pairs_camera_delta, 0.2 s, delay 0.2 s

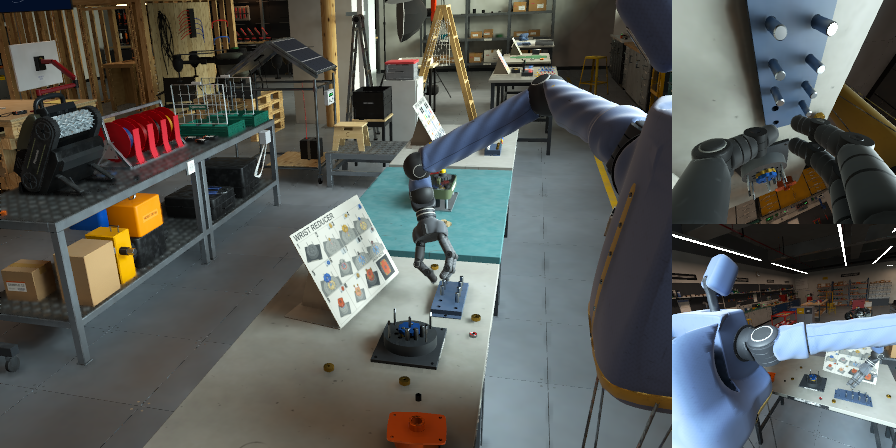R 309 153 1861, 15 94 -31, 87 -28 -42, 13, tips 0 -18 177, 15 17 178, -15 17 178. Base. Camera 871, -5 -94 -33

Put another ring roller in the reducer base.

position x=+5 y=+13 z=+18 rotation rx=-1.5 ry=+5.2 rz=-1.1 grip=-1 thumb thumb_x=+0 thumb_y=+0 thumb_z=+0 index index_x=+0 index_y=+0 index_z=+0 middle middle_x=+0 middle_y=+0 middle_z=+0 | base forward=+0 left=+0 turn_left=+0.0
